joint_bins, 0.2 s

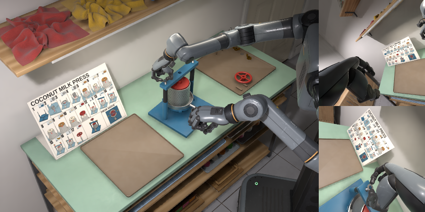R joints 67 18 -50 64 41 -88 55, 695 -26 1050, -26 -3 -97, 96 -12 -25, 5, tips 17 30 108, 25 58 109, 6 45 63, -13 42 57. L joints -24 71 39 137 61 -62 33, 489 399 1232, 34 0 -94, -94 0 -34, 24, tips 17 -18 124, 26 -74 125, 6 -44 75, -13 -40 66. Torso joints 754. Base. Camera 430 1316 2236, 15 -70 -70, -98 -21 0

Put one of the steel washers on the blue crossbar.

127 127 128 127 129 127 127 0 128 128 128 128 128 128 128 128 128 128 128 128 128 128 128 128 128 128 128 65 128 128 128 128 128 128 128 128 128 128 128 128 128 128 128 128
